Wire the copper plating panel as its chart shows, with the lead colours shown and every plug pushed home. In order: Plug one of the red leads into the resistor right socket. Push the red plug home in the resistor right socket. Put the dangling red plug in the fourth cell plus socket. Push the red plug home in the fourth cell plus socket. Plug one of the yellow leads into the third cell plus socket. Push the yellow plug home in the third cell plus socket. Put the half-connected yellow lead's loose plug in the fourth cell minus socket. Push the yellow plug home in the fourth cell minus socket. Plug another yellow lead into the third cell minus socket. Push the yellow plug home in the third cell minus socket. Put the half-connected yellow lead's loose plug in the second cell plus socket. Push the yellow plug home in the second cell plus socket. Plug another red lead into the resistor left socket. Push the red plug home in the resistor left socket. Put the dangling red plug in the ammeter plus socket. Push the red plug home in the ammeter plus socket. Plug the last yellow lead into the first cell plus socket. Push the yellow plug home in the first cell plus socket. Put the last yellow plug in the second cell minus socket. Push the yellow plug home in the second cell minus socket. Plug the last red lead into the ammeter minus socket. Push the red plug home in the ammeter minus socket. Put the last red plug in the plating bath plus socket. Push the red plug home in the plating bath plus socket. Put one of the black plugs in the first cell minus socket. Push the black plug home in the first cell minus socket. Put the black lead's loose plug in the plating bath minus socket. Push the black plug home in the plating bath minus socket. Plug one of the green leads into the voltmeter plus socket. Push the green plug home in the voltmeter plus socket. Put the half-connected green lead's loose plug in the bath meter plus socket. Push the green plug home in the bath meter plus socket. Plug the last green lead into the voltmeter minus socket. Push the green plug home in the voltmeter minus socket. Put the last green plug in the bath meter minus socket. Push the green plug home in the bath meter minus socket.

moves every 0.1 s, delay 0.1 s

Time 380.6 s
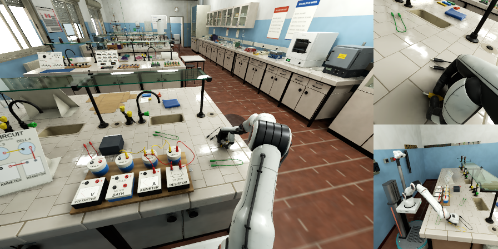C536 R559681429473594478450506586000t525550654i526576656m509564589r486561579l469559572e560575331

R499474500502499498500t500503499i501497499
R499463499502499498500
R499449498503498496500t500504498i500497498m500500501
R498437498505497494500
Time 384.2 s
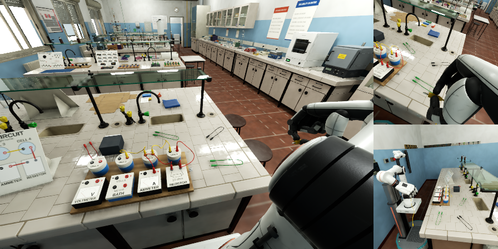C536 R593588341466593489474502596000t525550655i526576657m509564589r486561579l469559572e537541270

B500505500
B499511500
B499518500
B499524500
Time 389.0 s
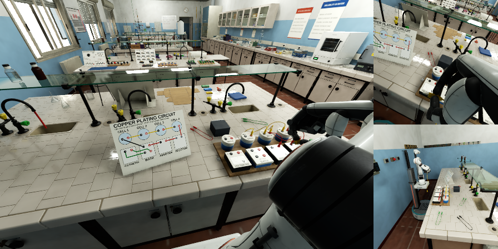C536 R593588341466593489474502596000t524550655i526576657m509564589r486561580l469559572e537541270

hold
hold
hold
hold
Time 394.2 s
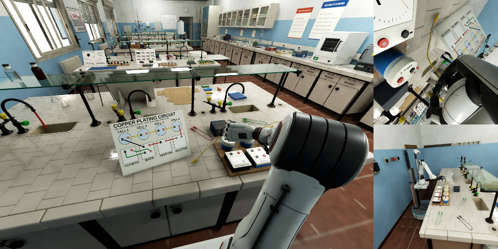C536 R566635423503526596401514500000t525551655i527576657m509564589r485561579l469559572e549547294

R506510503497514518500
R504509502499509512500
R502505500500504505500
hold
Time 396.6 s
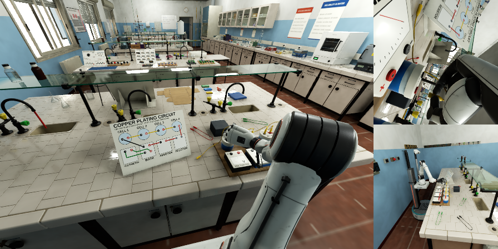C536 R570645425514531594402495517000t524550655i526576657m509564589r486561580l469559572e553550299

R500504499
R500504500
R500504500
R499504499
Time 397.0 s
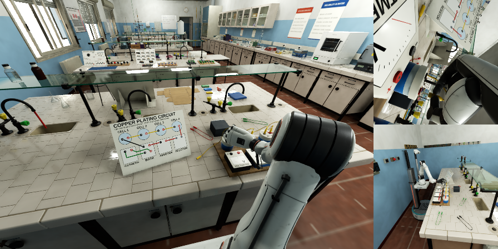C536 R570648425514531594402494517000t524550655i526576657m509564589r485561580l469559572e554550300

R499503499
R500502499
R500502499
R500502499
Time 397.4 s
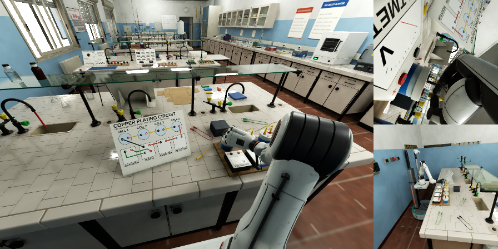C536 R570649425514531594402494517000t524550655i526576657m509564589r485561580l469559572e554551301

R500502499
R500502499
Rt502506498i501495497
Ri501494497r500500499
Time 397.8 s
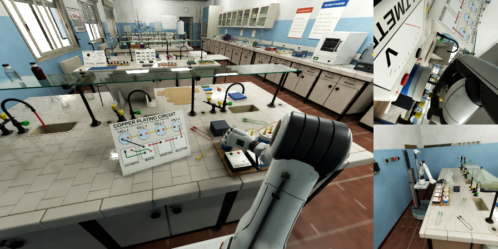C536 R570650425514531594402494517000t523550655i526576657m509564589r485561580l469559572e555551302

Rt502507497i501493496
R499501500t502508497i501492496
Rt502510496i502491495
hold
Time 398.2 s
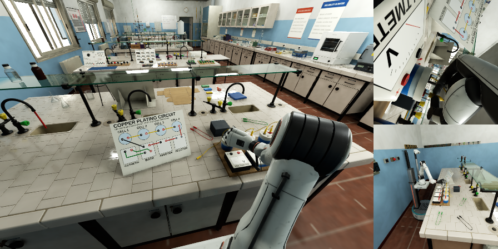C536 R570650425514531594402494517000t523551655i526576657m509564589r486561580l469559572e555551302

R500502500
R500504500
R500506500
R499507499
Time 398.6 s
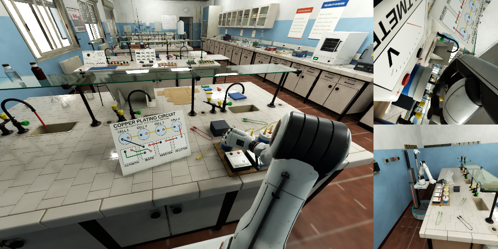C536 R570651425514531594402495517000t523551655i527576657m509564589r486561580l469559572e555552302

R499506500
R499507500
hold
hold
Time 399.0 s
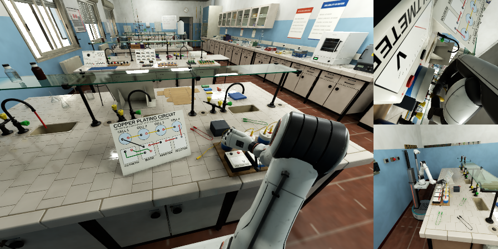C536 R570652425515531594402494517000t522551655i527576657m509564589r486561580l469559572e556552303

hold
R500502500t502506497i501493496
Rt500502499i500498499
R499501500t500499500i500501500
R499498500t500499500i500502500
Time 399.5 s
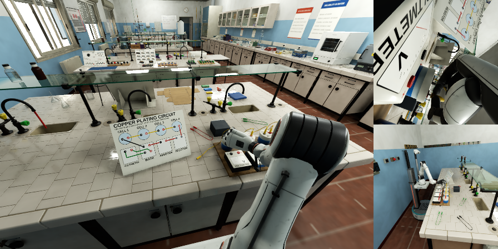C536 R570652425514531594402495517000t521550654i526576657m509564589r486561580l469559572e556552303

R500489500t501498500i500503500
R501481499t500497500i500503500
R501477499t500496500i500503500
R501478499t500498500i499505500m500499503r500499502l500499502
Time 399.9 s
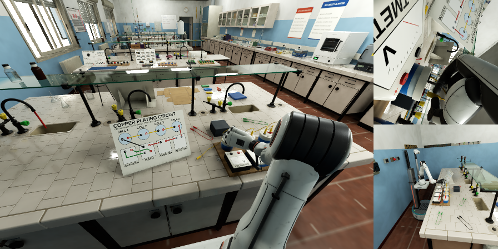C536 R571646425515531594402495517004t522547654i526580657m509564589r486561580l469559572e553550299

R500486499t501501500m500499508l501498505
R500495499t502503500m500499508r500497508l500498504
Rm499500509r500498505l501498507
Rm499500503
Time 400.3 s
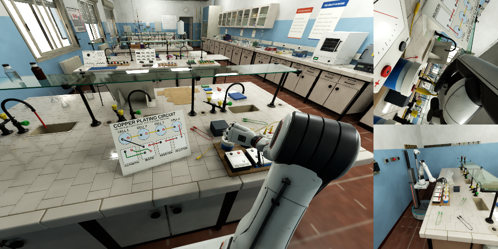C536 R571642425514531594402495517003t524549655i525584657m509562599r486558587l469556578e552549297

Rt501503500i500497500m500500507r500499507l501499507
Rt501505500i501494500l501500504
R500500499m500500504
Rt500504500i501494499
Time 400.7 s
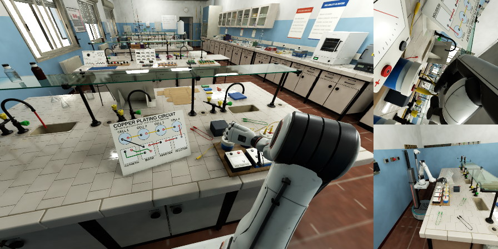C536 R571642425514531594402495517000t525553654i526580657m509562605r486557593l470555584e552549298

R500500499i500494499
R500501499t500503500
R500503499t500504500i500495500
R500505499t500504500i501495499
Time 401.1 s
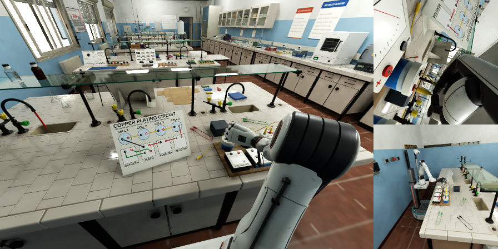C536 R571643425514531594402495517000t525556655i526575657m509562605r486557593l470556585e553549298

R500505499t500505500
R500506499t500505499i500499499
R499507499500500499500t501502498i501497498
R499508499t501505497i501493496m500500497r500501497l500500498
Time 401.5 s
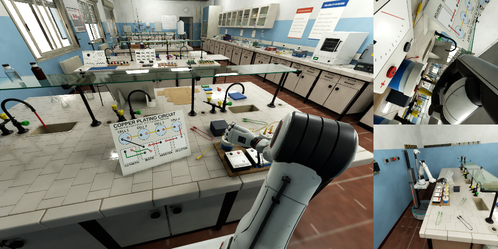C536 R571644425515530594402495517000t524558655i526575658m509562605r486557593l470556585e553549299

R499510499t501504497m500500495r500500496l500500496
R499511499i501494497r500500496
R499513499m500500496r500501497l501501497
R499512500r500501498
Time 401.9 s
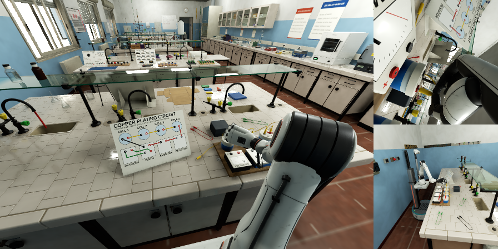C536 R571646425515530594402495517000t524558655i526575657m509562601r486557589l469556581e554550300

R500513500m500500498r500501498
R499515500498500500500l500500499
R500500501500500500500
hold
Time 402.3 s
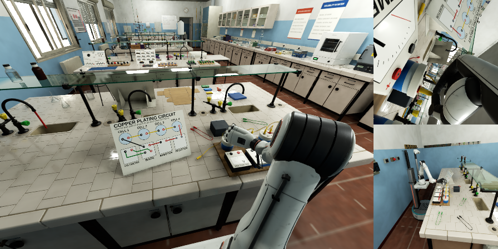C536 R571646425515530594402495517000t524558655i526575657m509562598r486558587l470557579e554550300

R500501501i501494497m500500499
Ri501493497m500500498r500501499l501500499
Rt501506497m500500498r499501498l501501498
Rt501507497i501492496m500500497r499501497
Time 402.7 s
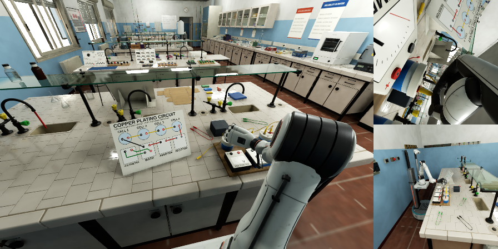C536 R571646425515529594402494517000t524557655i526574657m509562597r486559586l470557578e554550300

R500501500i502492496l500501498
R500500500t502508496m500501497r500501498l500501498
R500499500t502509496i502491495r500501498l500501498
R500500500t501509495m500501497r500501497l500500498
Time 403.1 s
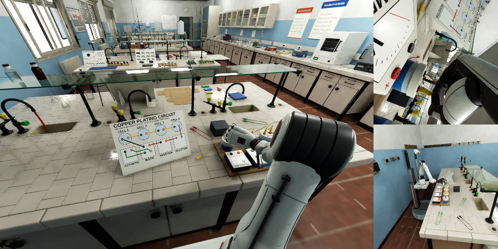C536 R571645425515529594402494517000t524557655i527574657m509563593r486560583l469559575e554550300

Rt501510495i501490494l500500498
Rm500500497r500501498
Rr500501498l501501498
Rl500501499
